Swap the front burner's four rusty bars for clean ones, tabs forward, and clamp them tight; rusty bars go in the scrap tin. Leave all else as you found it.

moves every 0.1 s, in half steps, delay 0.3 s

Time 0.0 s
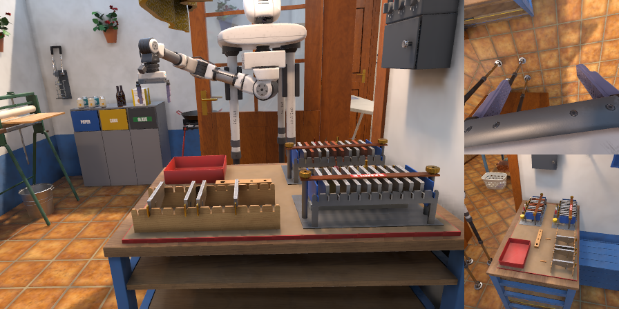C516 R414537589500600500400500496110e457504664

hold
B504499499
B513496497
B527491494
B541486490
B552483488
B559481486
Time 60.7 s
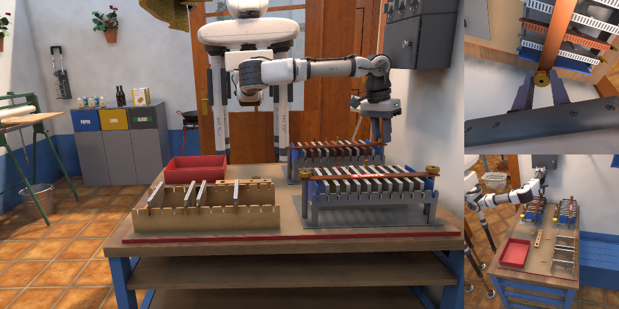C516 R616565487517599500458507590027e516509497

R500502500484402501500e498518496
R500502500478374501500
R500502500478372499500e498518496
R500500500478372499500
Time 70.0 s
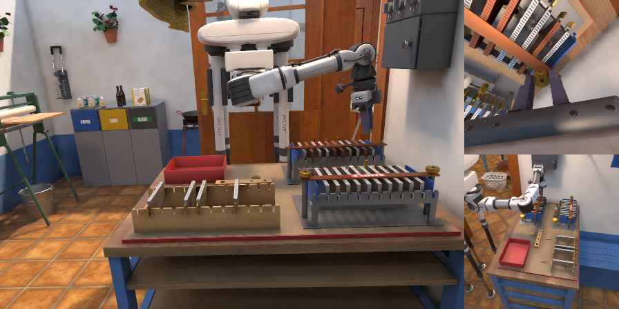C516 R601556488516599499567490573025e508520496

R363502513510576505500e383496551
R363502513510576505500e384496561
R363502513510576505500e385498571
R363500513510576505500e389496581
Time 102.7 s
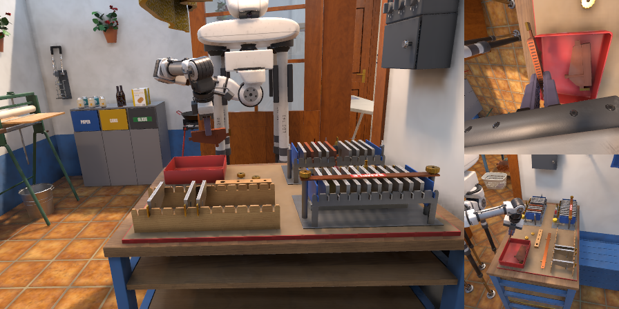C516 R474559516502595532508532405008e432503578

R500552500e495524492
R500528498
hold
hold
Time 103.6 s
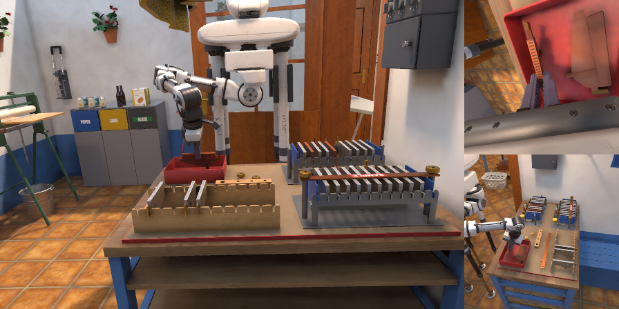C516 R466579517501594534497534406008e430510579

hold
hold
R500488496
R501464490
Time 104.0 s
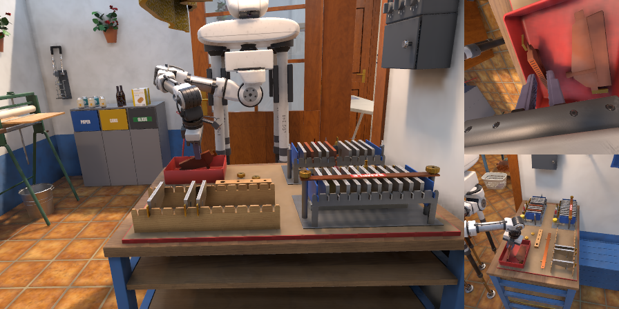C516 R466579517501594534497534406018e430510579

R502440476498504502500
R505428460498512504500e514462473
R508430432493528510500e521454451
R514436399489548515500e529450428
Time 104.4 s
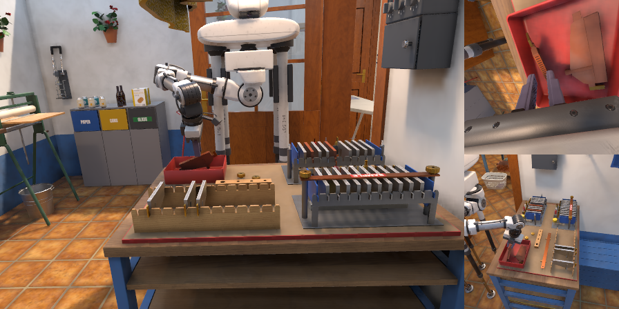C516 R466574516501594534497534406018e430508579

R520446373485564519500e534458412
R521458363483574521500e540464404
R521476359483578519500e534500400
R521494357483580517500
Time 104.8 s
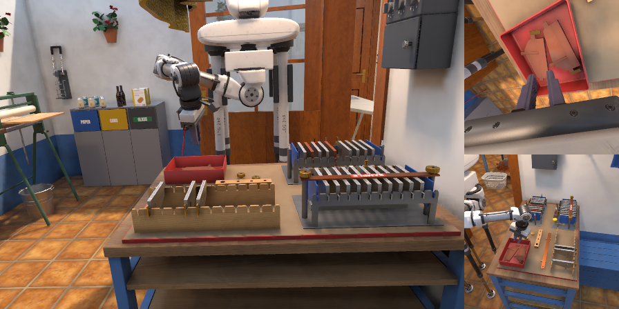C516 R468561500502596529472528408018e434500570

R523512355481580515500
R521522353481580513500e550510403
R521526355481578511500e556514405
R521528359481578509500e560520408
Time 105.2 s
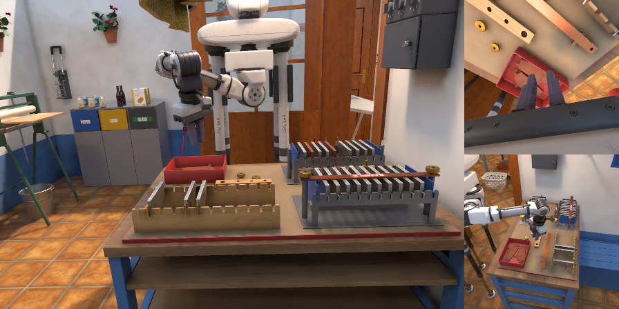C516 R472556472502598518425513435018e441498550

R518526375484570505500e557524421
R514520401486556503500e548522441
R506514436490536501500e532514462
R502508472e515504485
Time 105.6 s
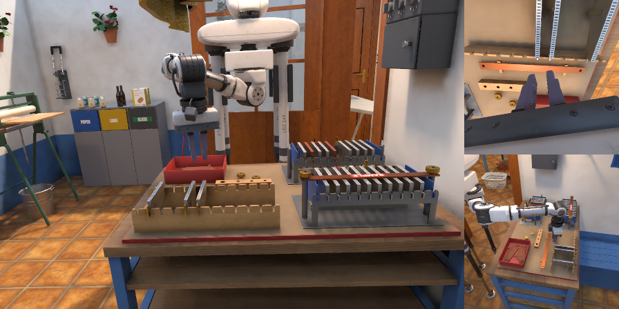C516 R476561444501600506402502482018e452501530

Re502502498
hold
hold
R501524490
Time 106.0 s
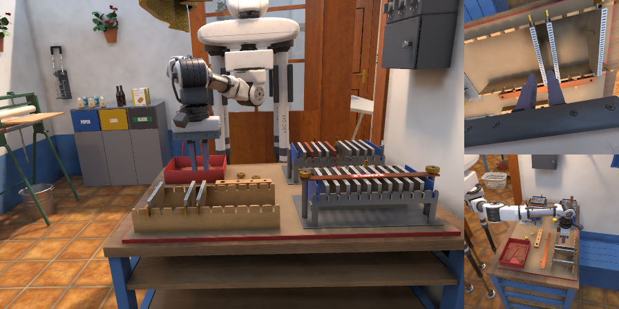C516 R477563432501600500400501503018e460504521

R499548482
R499560482
R499556488500502500500
R500546494
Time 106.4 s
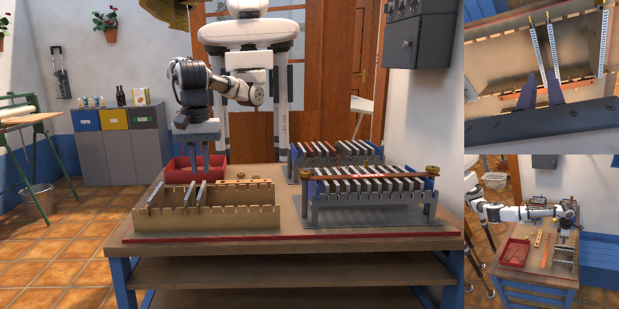C516 R477566431501600500400501503018e460505521

R500536498e498512498
R500522500
hold
hold
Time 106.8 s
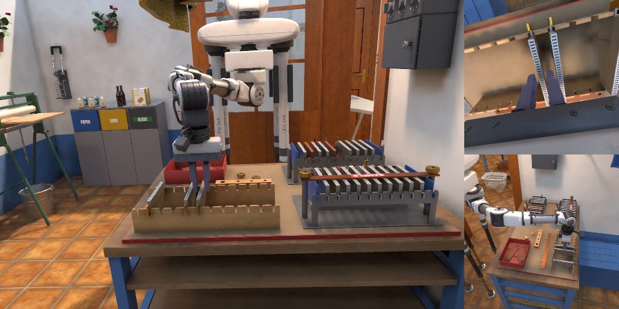C516 R477577429501600500400501504018e460511518

R500500500500500500482
hold
R500500500
hold
hold
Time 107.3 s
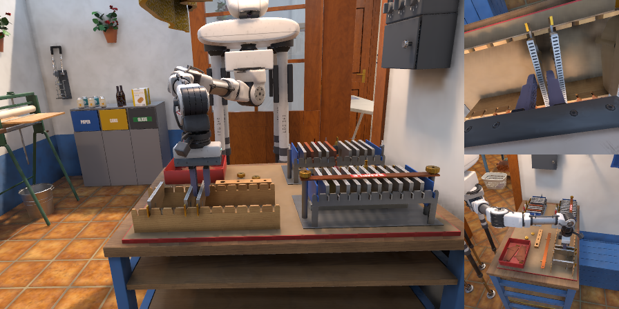C516 R477578429501600500400501504018e460512518

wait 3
R500474500
R500446500
R500414500
R504400504500496500500e514452507
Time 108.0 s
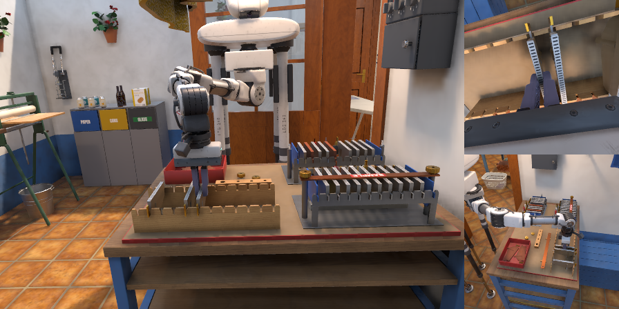C516 R477579429501600500400501504008e460512518

R523398513500480502500e513446511
R548410529500460502500e505450518
R573438545500438500500e491470521
R587462556500424500500e483492517
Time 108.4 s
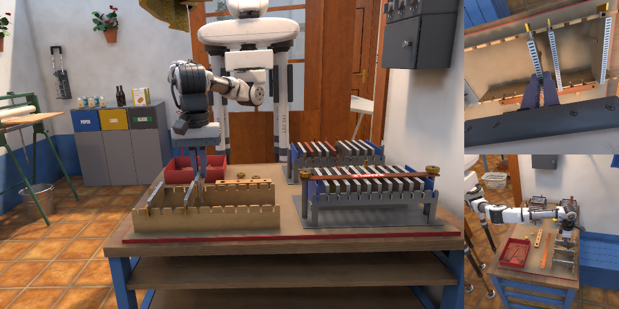C516 R477564429501600500400501503008e462506519

R594478560502418500500e485502513
R596480560502416500500e494498508
R597480558502416500500e500494504
R595484558500416500500e502496500
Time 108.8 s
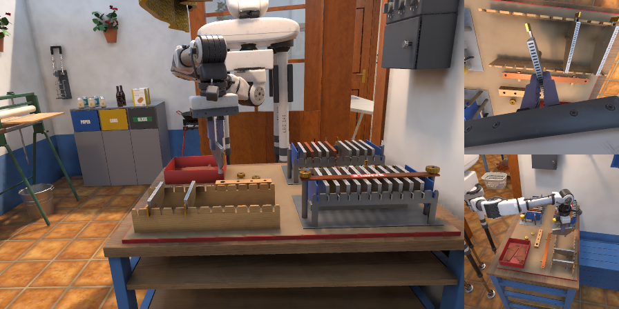C516 R490550437500600499406500465008e461499523

R595492558502416498500e506500494
R595496558502416498500e509504489
R595500556502418500500e515508483
R593500556500418500500e519508479
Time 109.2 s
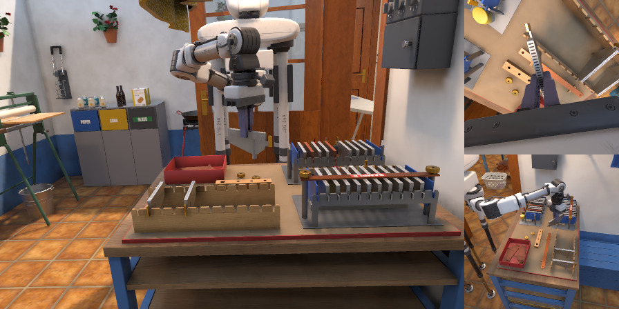C516 R510546449499600499441499419008e460498524

R593500556500416500500e524510475
R593500556500416500500e528510472
R593500558500416500500e534512468
R593500558502418500500e540512466
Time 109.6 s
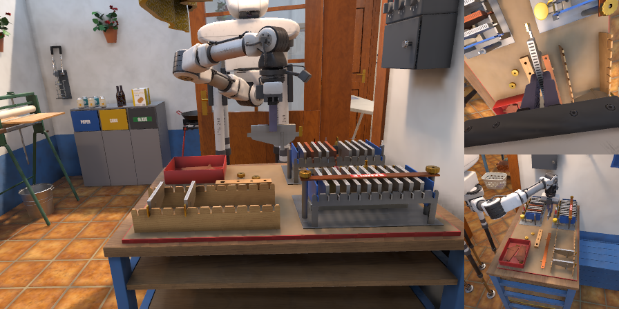C516 R529546460500600500495500400008e463499521

R593500556502418500500e546512465
R593500556502416500500e552504467
R593500556500416500500e556494471
R593500556500416500500e562496470
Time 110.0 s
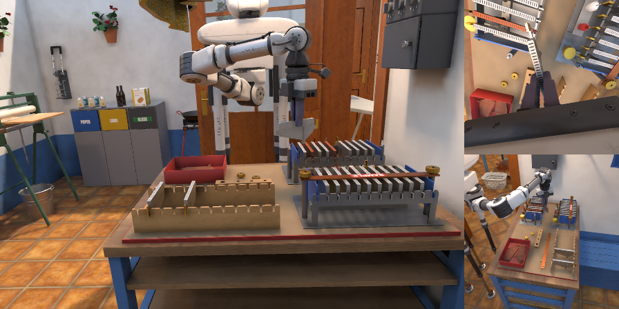C516 R547545472500600499552500414008e469501515

R593502558500418500500e566508466
R591508556500424498500e568516466
R573522545500446498500e558518474
R552534531500472500500e541516481
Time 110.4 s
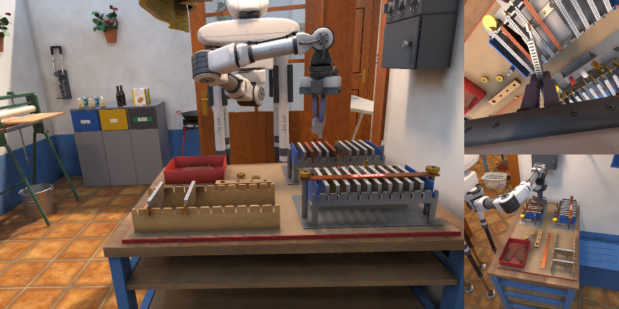C516 R566545483500600500590500457008e481501508

R525528516500490500500
R510512505
hold
hold
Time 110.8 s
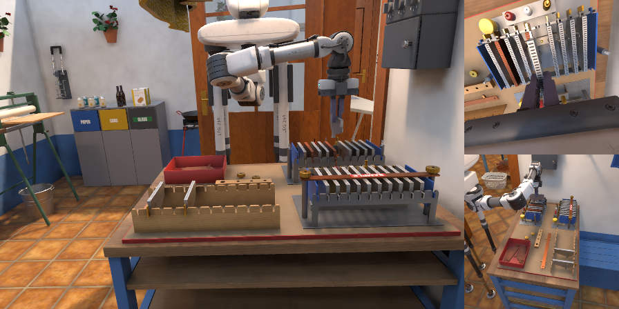C516 R581549492500600500600500496008e492504502

hold
hold
R498526500
R498552500
R500572500e494532494
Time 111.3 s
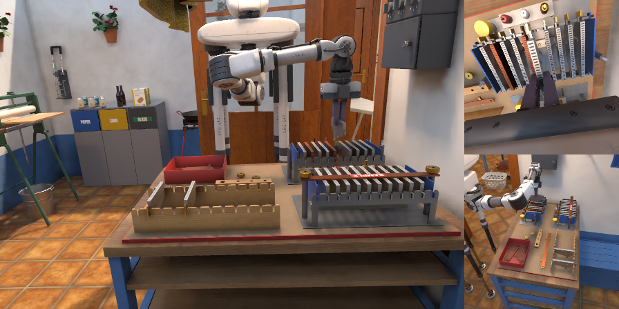C516 R583551493500600500600500497008e493505502

R500570500e498530494
R500560500e494524496
R500546500
R500536500
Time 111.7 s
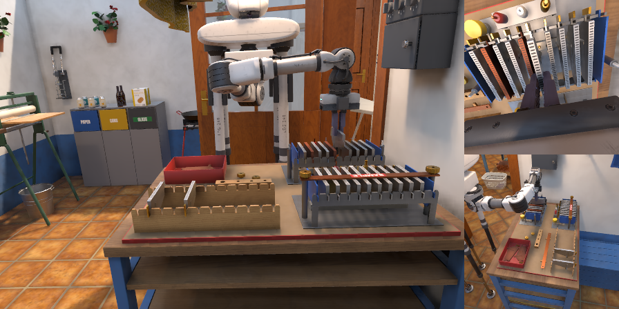C516 R582562493500600500600500497008e493509501

R500528500
R500518500
hold
hold
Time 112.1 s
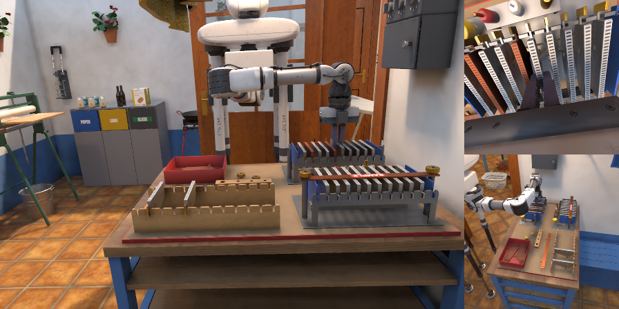C516 R582571493500600500600500497008e492514500

R500500500500500500510
R500500500500500500505
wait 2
R500496500
R500472500
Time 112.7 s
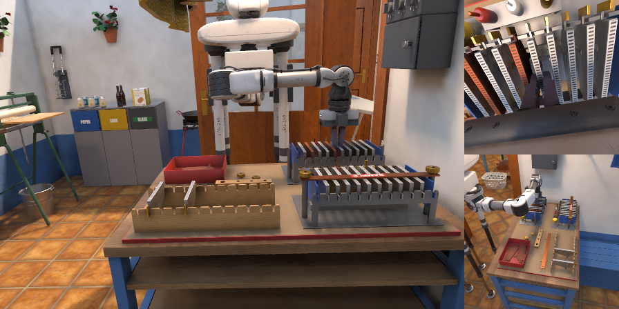C516 R582572493500600500600500497008e492515500

R496446500e500472506
R478444501e481470513
R460462501e465482516
R466484502e469494512
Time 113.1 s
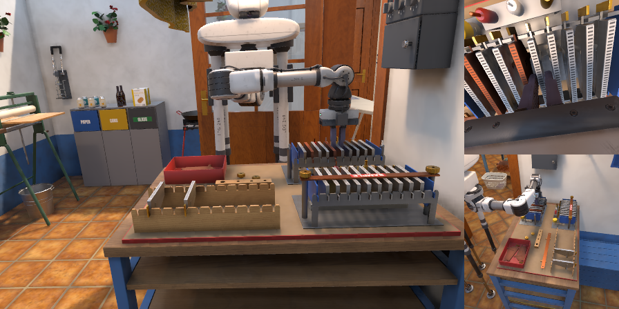C516 R582570493500600500600500497013e492514500

hold
R500500500
hold
hold
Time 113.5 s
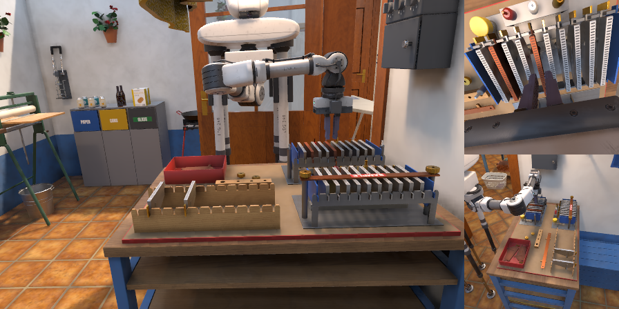C516 R577562493500600500600500497013e487510502

R500514500
R500528500
R500536500
R500532498
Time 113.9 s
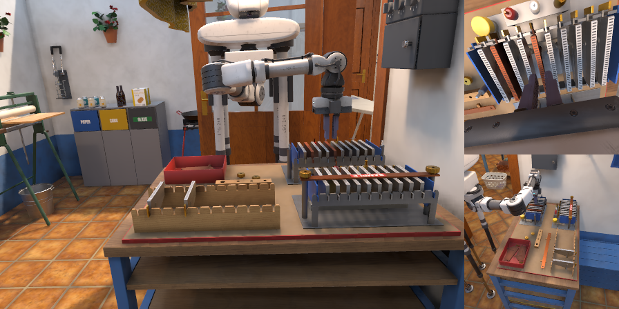C516 R577562493500600500600500497013e487510503

R500530500
R500528500
R500518500
hold
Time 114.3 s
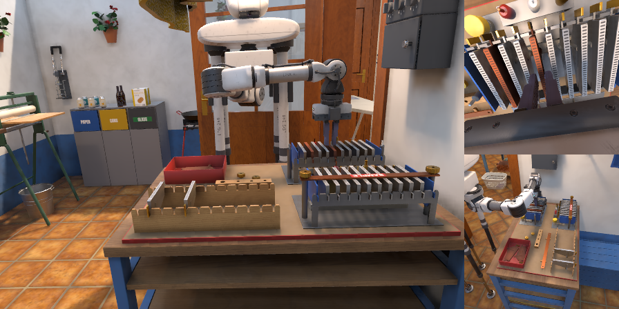C516 R577568493500600500600500497013e487514502

hold
R500500500500500500487
hold
hold
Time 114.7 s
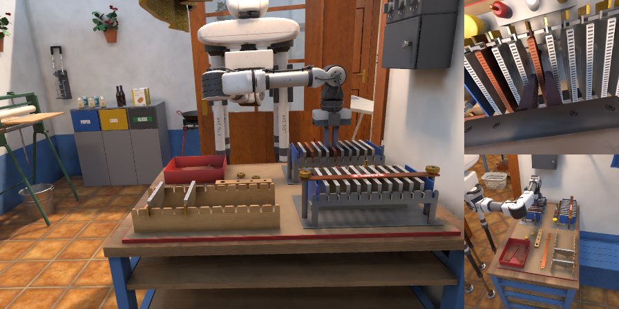C516 R577572493500600500600500497013e487516501

hold
hold
hold
R500474500e500480504
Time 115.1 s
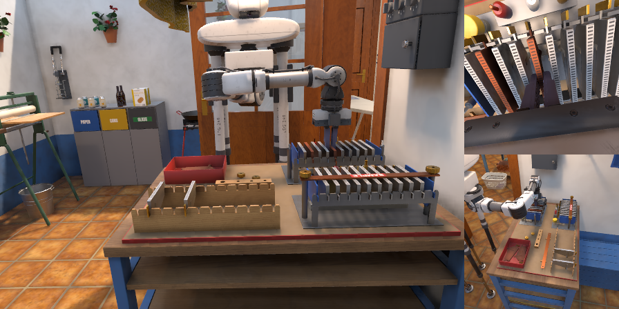C516 R577572493500600500600500497008e487516501

R500446500e502466506
R500414500e505456508
R496400502500502500500e501454512
R470404504502512500500e479456521
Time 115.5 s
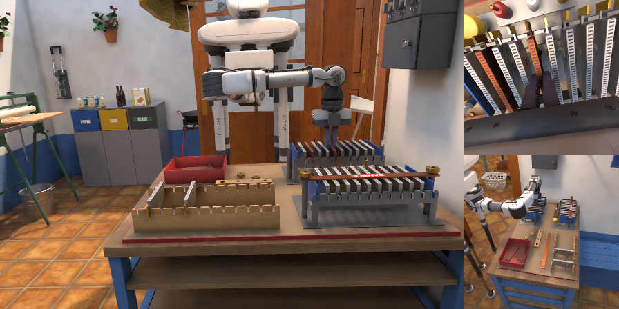C516 R577570493500600500600500497008e487515502

R437422508506526500500e450462533
R401456512510540501500e413482547
R377484514512548503500e396498558
R365500516514554505500e387508569
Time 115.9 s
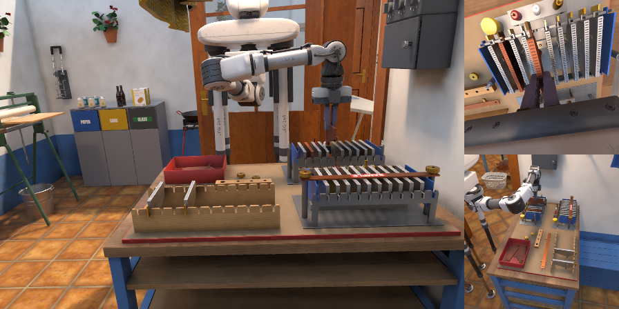C516 R575552493500600500600500494008e486506504

R363502515514556505500e393506579
R365504516514556505500e398506588
R363504515514554507500e408506592
R363506515513554509500e418508595
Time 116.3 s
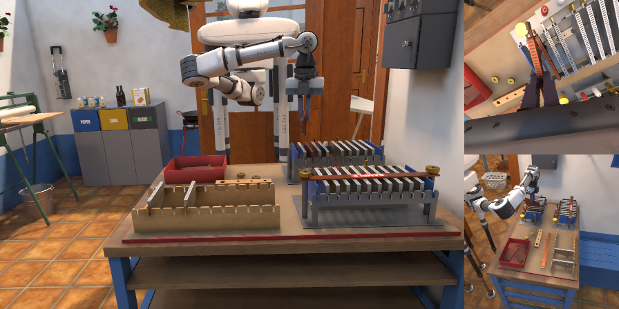C516 R552546496501600507593502463008e466504516

R365506516513554511500e430502598
R365510516513554511500e441490603
R365514516513554513500e455466609
R365516516513554513500e465468604
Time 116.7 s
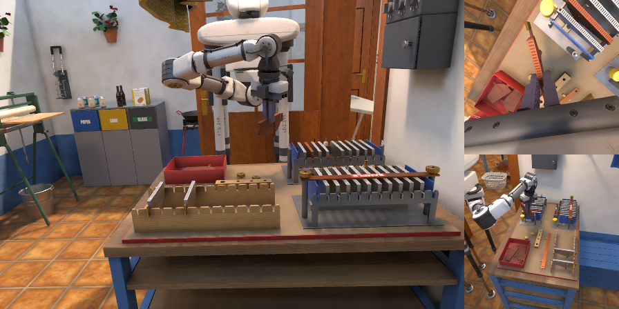C516 R525547499501599516572510432008e447505534

R365520514513552515500e472484588
R367522514511552515500e477498577
R371526514511550517500e482502565
R387542513511544515500e487506547
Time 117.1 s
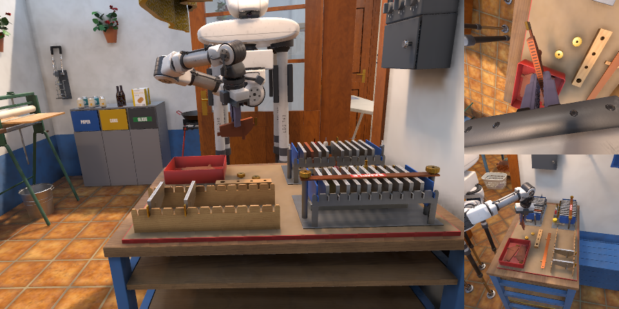C516 R498549503501597525541522411008e437501555

R411562508509534513500
R448578505505518508500
R480582501502506504500e488538499
R498568498e492530496
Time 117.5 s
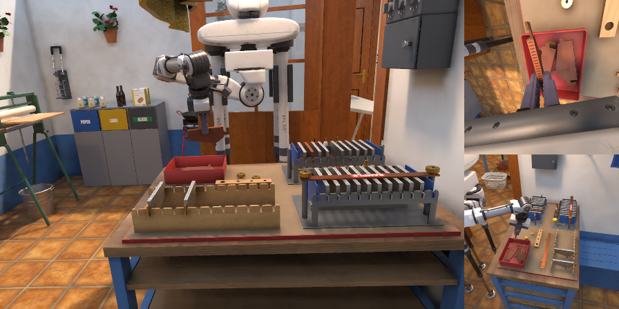C516 R472555506502595532506532405008e434502569

R502548498e494522496
R502524500e496512502
R500508500
hold
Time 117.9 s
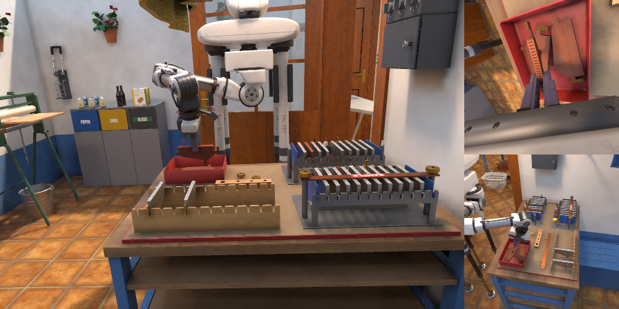C516 R465571506501594535497535406008e431508570

hold
hold
R500500500500500500510
hold
hold
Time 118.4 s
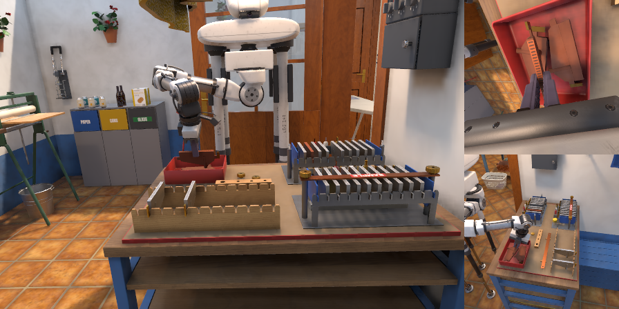C516 R465574506501594534497534406008e431510569

hold
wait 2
R500488496
R501466490
R501444478498504500500
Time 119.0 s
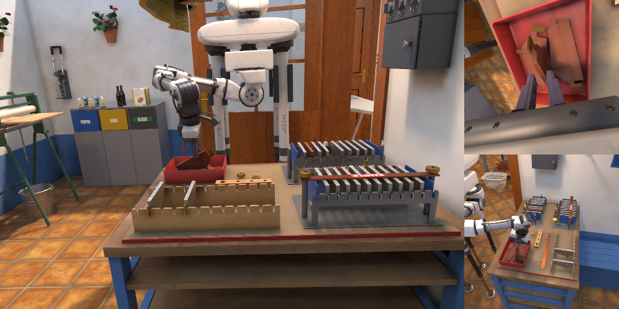C516 R465574506501594534497534406018e431510569

R500432468498510502500e515462481
R502430444494526508500
R505434414489548517500
R509446388485566521500e539456428
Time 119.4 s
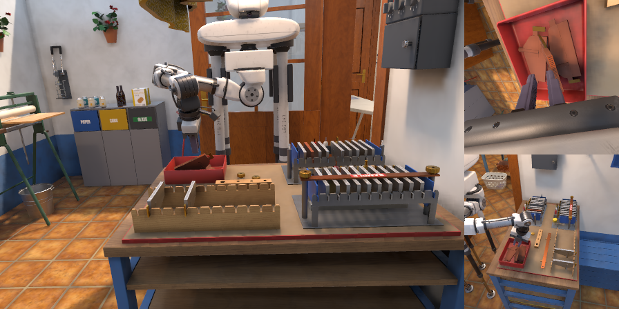C516 R465568504501594534496534406018e432508568

R510460378485574521500e543462423
R510480376483578519500e543474423
R510502374481580519500e543488423
R510520372481582517500e543502423
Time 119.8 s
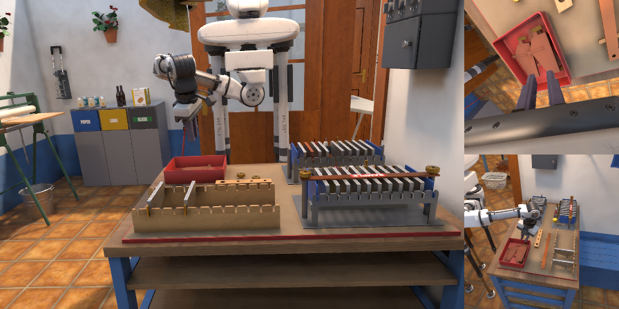C516 R466555488501596527466526410018e437499558

R508532372481582513500e537528420
R508540376481580509500e533548420
R508542378482578507500e537550424
R507538394484568505500e540536434
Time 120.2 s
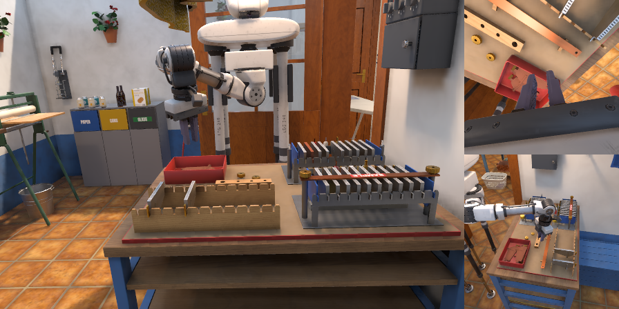C516 R468554463501599516421510440018e446496542

R507530416486554503500e537520450
R503520448490536503500
R500510476
R498504494498504500500
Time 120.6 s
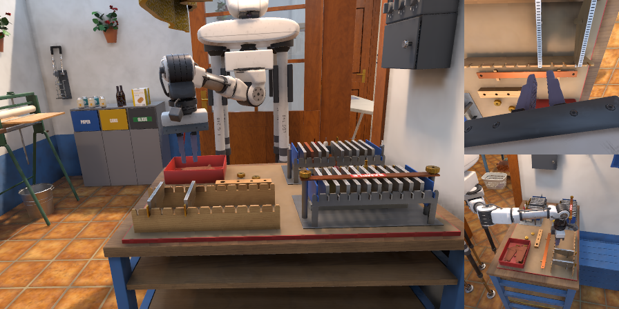C516 R470561440501600504401502488018e454504526

hold
hold
R499524490
R499548482
